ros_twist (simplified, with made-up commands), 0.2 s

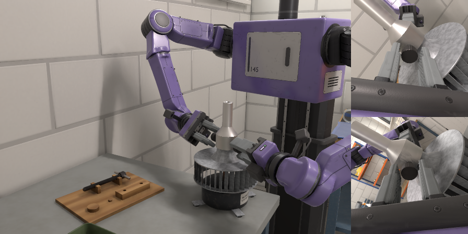R 411 28 168, 21 98 0, 64 -14 -75, 31. L 435 140 168, -21 -98 0, -53 12 -84, 31. Camera 1036 624 440, -61 -75 -24, -77 63 0

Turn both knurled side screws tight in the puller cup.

right_twist: {linear: {x: 0.001, y: 0.001, z: 0.004}, angular: {x: 0.24, y: 1.04, z: 0.00}}
right_gripper: {position: 0.021}
left_twist: {linear: {x: 0.000, y: 0.001, z: 0.004}, angular: {x: -0.24, y: -1.04, z: 0.00}}
left_gripper: {position: 0.021}
